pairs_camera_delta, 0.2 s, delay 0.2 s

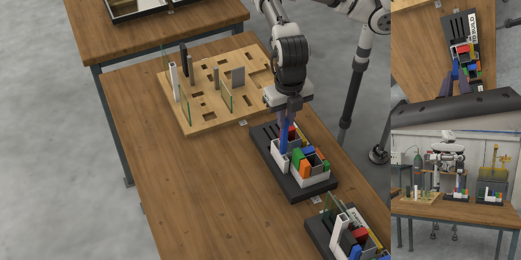R 226 -21 1179, 8 66 74, 94 -30 17, 14. Base. Camera 1071, -8 -66 -74

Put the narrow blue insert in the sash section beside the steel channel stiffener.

position x=+2 y=+20 z=+24 rotation rx=+0.0 ry=-0.1 rz=+0.1 grip=-14
